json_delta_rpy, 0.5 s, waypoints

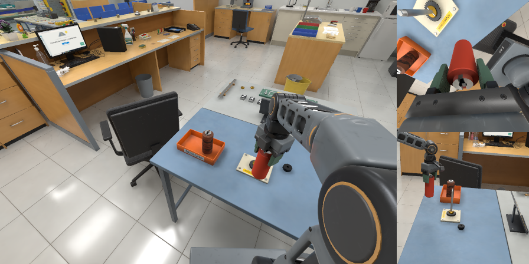R 397 -51 255, 0 0 -100, -88 -48 0, 54. Base. Camera 23 168 694, 74 1 -67, 2 -100 0

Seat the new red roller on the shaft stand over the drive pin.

{"arm": {"position": {"x": 69.4, "y": -25.0, "z": 73.7}, "rotation": {"roll": 0.0, "pitch": 0.1, "yaw": 15.3}, "grip": 0.47}}
